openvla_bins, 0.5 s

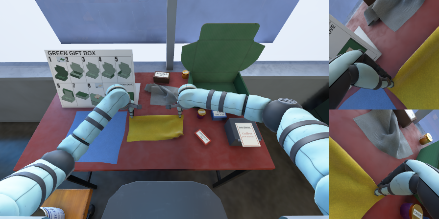R 78 28 742, 0 79 62, -1 -62 79, 0, tips 13 36 106, 15 47 106, 5 37 53. L -164 29 741, 0 79 62, 0 62 -79, 0, tips 12 -33 106, 14 -45 106, 6 -38 53. Base. Head 0 52. Camera 1465, 0 -58 -81

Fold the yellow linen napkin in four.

128 119 158 109 128 128 0 128 128 128 128 128 128 128 128 128 128 119 157 110 128 128 0 128 128 128 128 128 128 128 128 128 128 128 128 128 128
